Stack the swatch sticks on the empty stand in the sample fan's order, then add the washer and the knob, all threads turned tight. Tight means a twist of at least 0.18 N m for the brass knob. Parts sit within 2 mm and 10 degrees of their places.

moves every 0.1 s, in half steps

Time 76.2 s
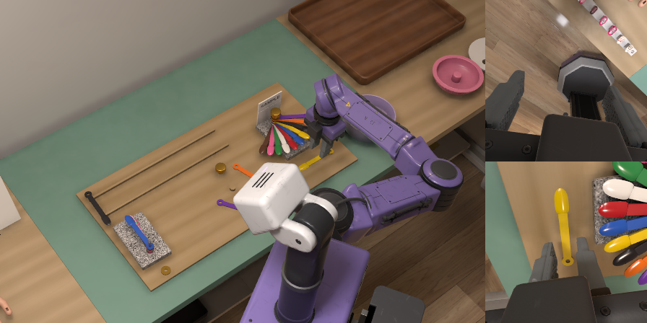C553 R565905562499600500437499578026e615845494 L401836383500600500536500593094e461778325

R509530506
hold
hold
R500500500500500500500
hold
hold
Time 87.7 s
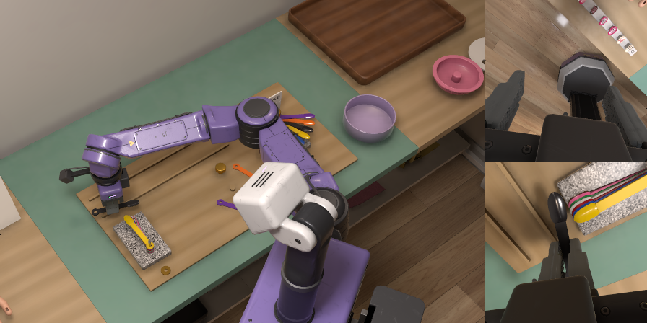C553 R440899508500600501541501409011e522837527 L401836383500600500536500593094e461778325

R542490466499366498500
R544492465499366498500e528484512
R544492465500366500500e524486510
R542490466500364500500e527486511
R542490466500366500500
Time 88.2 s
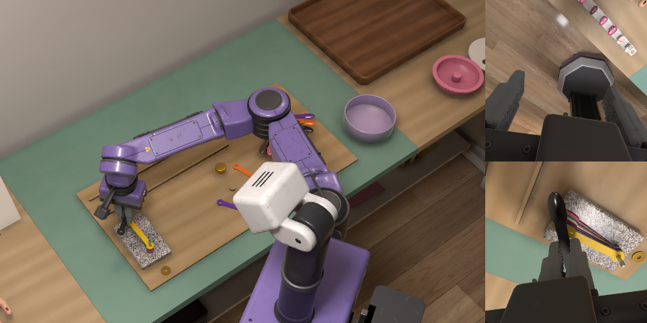C553 R449897501499600500599501488011e528832530 L401836383500600500536500593094e461778325

R539490468501374497500
R536494471501386497500
R526502477499414498500
R517510486499444498500
hold
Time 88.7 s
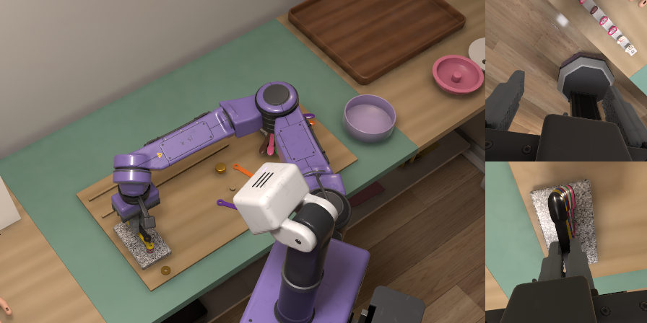C553 R456896495500600500579500561011e531829531 L401836383500600500536500593094e461778325

R503506498500490500500
hold
hold
hold
R500502500
